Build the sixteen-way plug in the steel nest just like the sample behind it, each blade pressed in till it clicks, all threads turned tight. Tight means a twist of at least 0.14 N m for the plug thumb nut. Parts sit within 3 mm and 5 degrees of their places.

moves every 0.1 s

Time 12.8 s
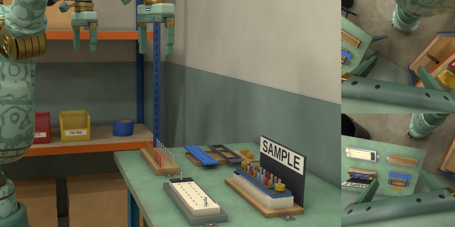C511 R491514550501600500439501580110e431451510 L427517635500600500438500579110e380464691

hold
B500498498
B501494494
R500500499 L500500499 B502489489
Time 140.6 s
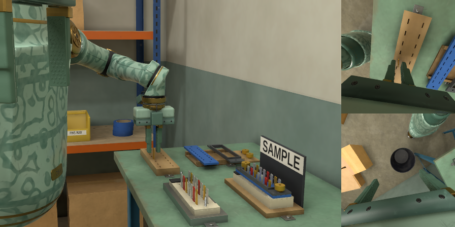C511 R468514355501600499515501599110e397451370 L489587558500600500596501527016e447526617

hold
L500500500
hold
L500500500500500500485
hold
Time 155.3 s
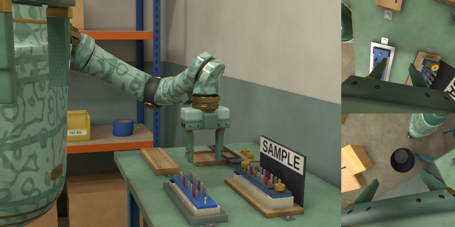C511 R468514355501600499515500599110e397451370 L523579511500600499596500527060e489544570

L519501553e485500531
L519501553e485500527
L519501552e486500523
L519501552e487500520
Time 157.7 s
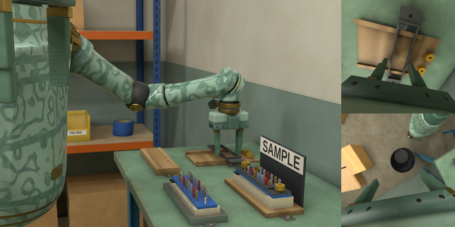C511 R468514355501600499515501599110e397451370 L544593570500600500596500527043e475549587

L500499500500500500460
L499500500500500500490
L499498500500500500490
L499487500500500500490
L499475499
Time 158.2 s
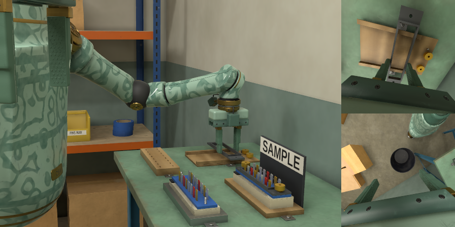C511 R468514355501600499515501599110e397451370 L544589570500600500596500527043e475548588

L495470497e503488507
L489471493e500488510
L480480486e494491514
L470491479
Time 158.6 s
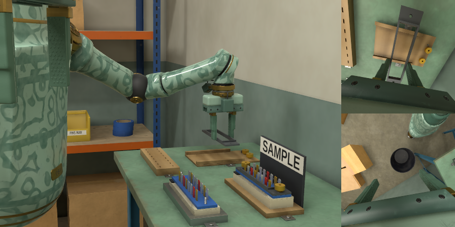C511 R468514355500600499515501599110e397451370 L538579565501600500596499527043e474544593

L462498474
L456500471
L455501470
L455501469499500502500e491498508
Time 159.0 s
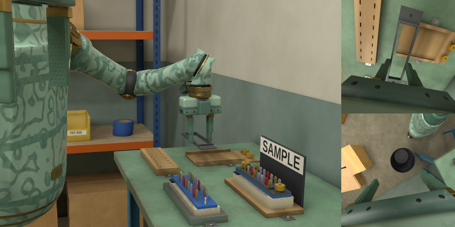C511 R468514355501600499515501599110e397451370 L520578553502600500596498527043e468542600

L458501467e497500502
L462501463500500502500e505501496
L471500457e515503486
L481500452e524505476
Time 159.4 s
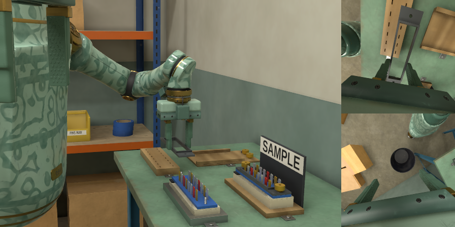C511 R468514355501600499515501599110e397451370 L507579539500600501596500528043e470542598

L493500449e530506467
L503500448e532506460
L508499448e530504457
L510499448e528499457
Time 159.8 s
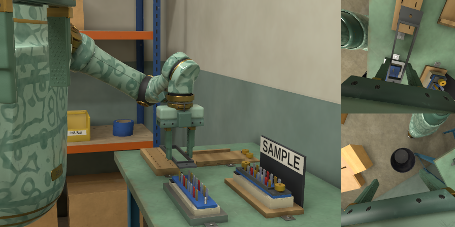C511 R468514355501600499515501599110e397451370 L507579513499600501596501527043e483544581

L511499448e526495456
L512499448
L512499449
L511500452
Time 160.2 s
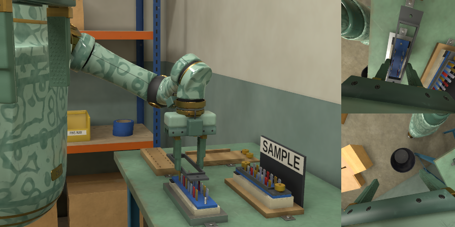C511 R468514354501600499515501599110e397451370 L512579491499600501596501527043e493542561

L509501459e505504460
L507502468e500506468
L504507481
L502512492
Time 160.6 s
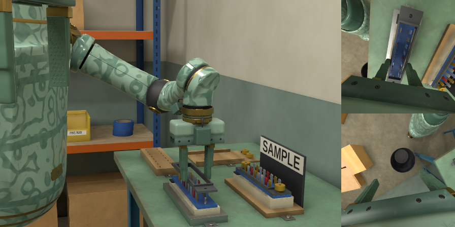C511 R468514354501600499515501599110e397451370 L515580479499600501596500527043e494543547

L500509498
hold
L500500500
hold
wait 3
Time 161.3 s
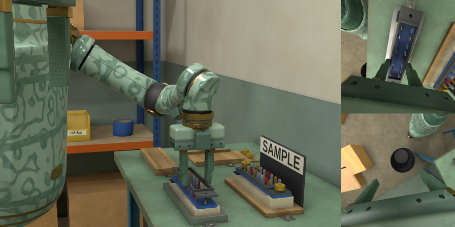C511 R468514355501600499515501599110e397451370 L515583479500600500596500527043e493546546

L499501500
L499504500
L500505500
L500505500
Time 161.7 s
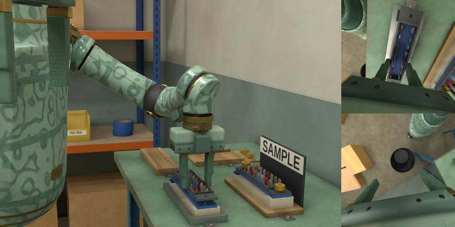C511 R468514355501600499515501599110e397451370 L515585479500600500596500527043e493547546

L499505500
L499505500
L500505500
L500505500
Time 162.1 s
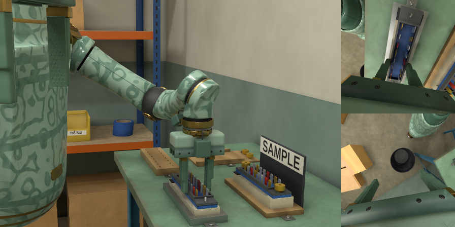C511 R468514355501600499515501599110e397451370 L515587479500600500596500527043e492548546

L499504500
hold
L500500500500500500500
hold
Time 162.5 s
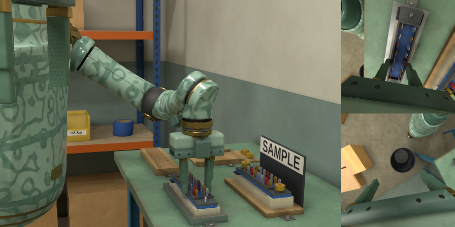C511 R468514355501600499515501599110e397451370 L515587479500600500596500527043e491549546

hold
hold
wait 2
L499500500500500500510
L499500500500500500509
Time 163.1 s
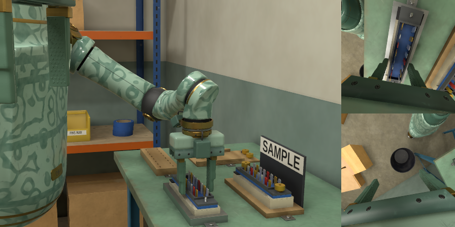C511 R468514354501600499515501599110e397451370 L515587479500600500596500527053e491549546

L499499500
L499491501
L500480501
L503477506
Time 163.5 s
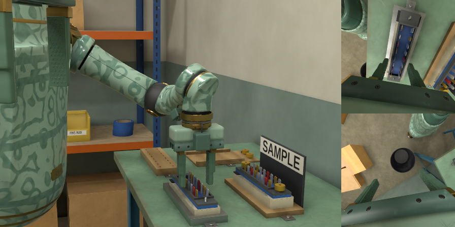C511 R468514354501600499515501599110e397451370 L515582479501600500596499527052e493546546

L506481515
L511488529
L517495541e496499531
L520499547e492503533
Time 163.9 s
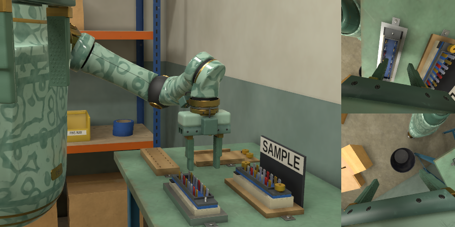C511 R468514355501600499515501599110e397451370 L521578493500600500596500527052e494542556

L521500550500500501486e491502534
L522500551e490501533
L522500552e489500530
L522499552e489499528
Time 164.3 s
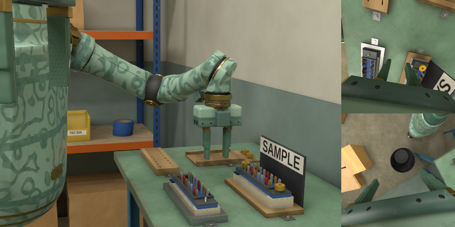C511 R468514355501600499515501599110e397451370 L531578516499600499596501527038e490542571

L522499551e489499524
L522500550e489500521
L522499551e491499518
L522499552e492499515
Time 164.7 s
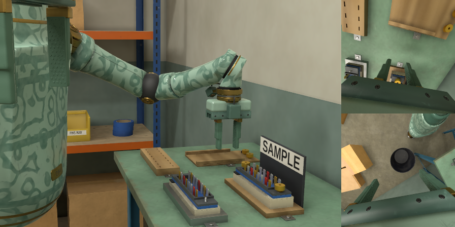C511 R468514355501600499515501599110e397451370 L540578538499600500596501527038e485542580

L522499551
L522499551
L522499551501500498500
L523503551
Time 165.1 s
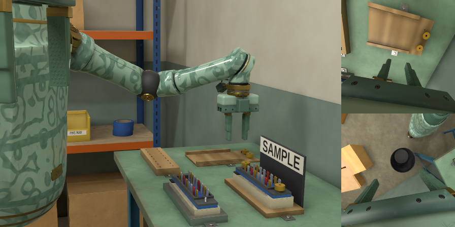C511 R468514355501600499515501599110e397451370 L550578561500600500596500527038e484540584

L522508550
L520515546
L518521539500499499500
L514521529
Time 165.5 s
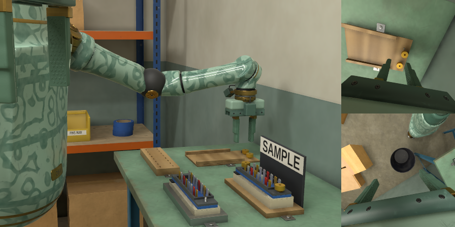C511 R468514355501600499515501599110e397451370 L558586580499600499596502528038e486539582

L510516520
L506509510
L503503503
hold
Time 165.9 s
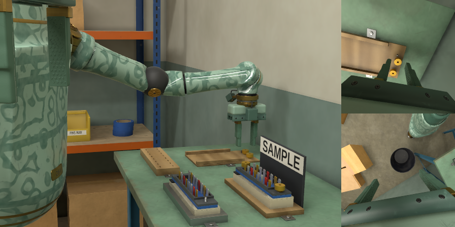C511 R468514355501600499515501599110e397451370 L560589584499600499596501527038e488537580

L500499499501500499500
hold
hold
L500505500
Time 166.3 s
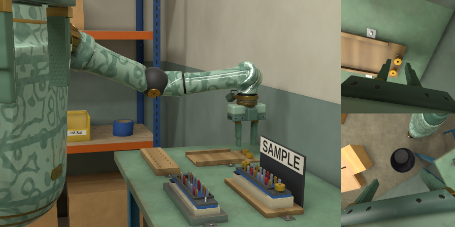C511 R468514355501600499515501599110e397451370 L560589584500600500596500527038e488537581

L500510499
L499511499
L499508500
L500504500
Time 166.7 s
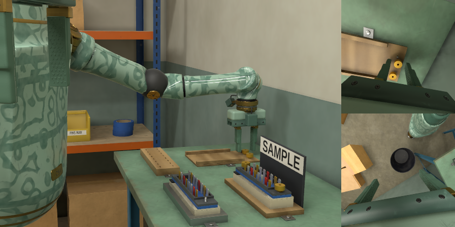C511 R468514355501600499515501599110e397451370 L560594583500600500596500527038e487539580

L500501500
hold
L499500500500500500462
hold
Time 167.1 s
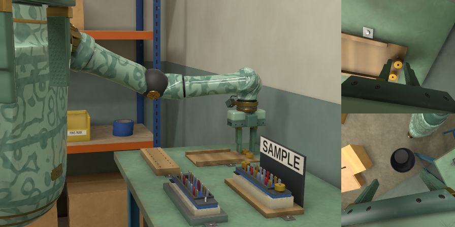C511 R468514355501600499515501599110e397451370 L560594583500600500596500527021e487539580

hold
L500499501
L500497501
L500486500
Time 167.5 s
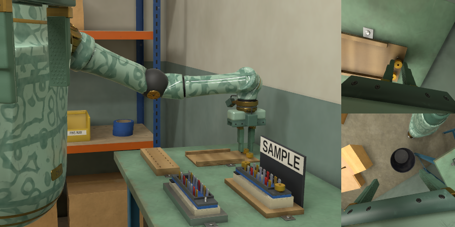C511 R468514355501600499515501599110e397451370 L560593584500600500596500527021e488539580

L499473499
L497464497
L494462493
L488470483
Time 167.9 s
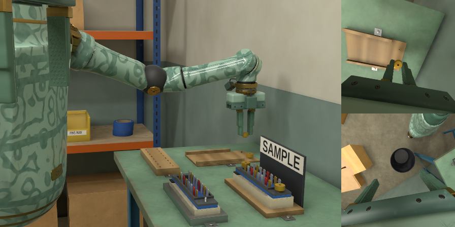C511 R468514355501600499515501599110e397451370 L559580582501600500596499528021e487536583

L481483472
L475493462
L471498457
L469500455499501502500
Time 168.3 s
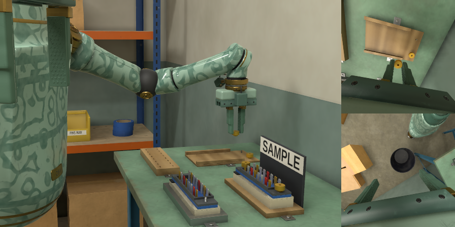C511 R468514355500600499515501599110e397451370 L548575565502600501596498528021e482539588

L468501454e494505504
L468501454e496504501
L469501455e499501499
L469501455e503499497
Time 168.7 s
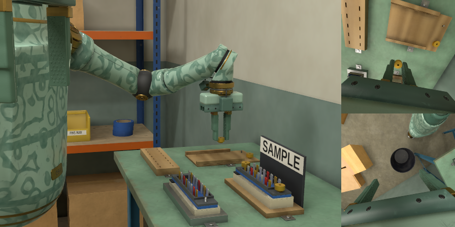C511 R468514355501600499515501599110e397451370 L536575548501600501596499527021e480541589

L469501455e506500494
L469500455e508500490
L469500454e510499486
L469500454e512499483
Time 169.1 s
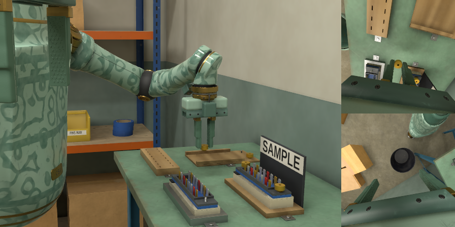C511 R468514355501600499515501599110e397451370 L522575526501600500596499527021e483541585

L470500455e514500480
L472500458500500501500e514499478
L474500463e513499478
L480499471e509500482
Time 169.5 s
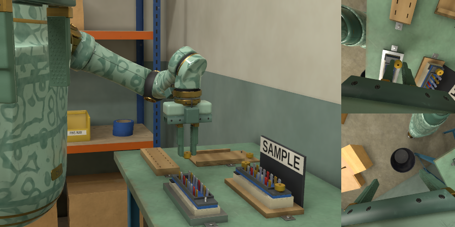C511 R468514354501600499515501599110e397451370 L510575508501600501596499527021e489540576

L487499481499500501500
L494499491
hold
hold
hold
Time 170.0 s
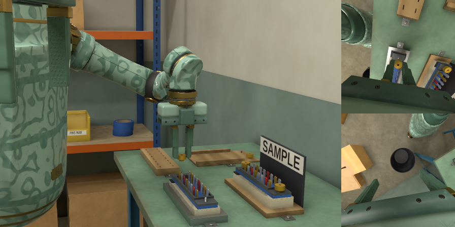C511 R468514355501600499515501599110e397451370 L508575505500600500596500527021e490540573

hold
hold
L499500501
hold
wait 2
